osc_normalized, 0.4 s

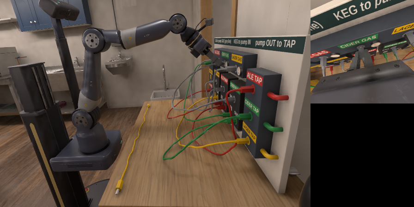R 683 -13 295, 70 -1 -71, -2 -100 -1, 15. Base. Camera 489 -757 404, -10 94 -34, 99 7 -10

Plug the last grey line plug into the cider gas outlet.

[0.081, 0.003, 0.008, 0.000, 0.000, 0.000, 1.00, -0.004, 0.000, 0.000]
